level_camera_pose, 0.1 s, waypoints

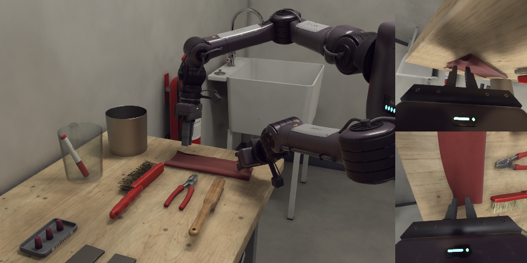R -31 526 1211, -8 97 -25, -33 -26 -91, 18. L 140 558 1109, -28 65 70, -93 0 -37, 19. Camera 582, 0 38 93, 100 -1 0
R492632553492597475467474409018 L535639527472565570407500463019

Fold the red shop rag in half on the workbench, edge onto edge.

R492632553492597476467474409018 L535641527472565570407500463019
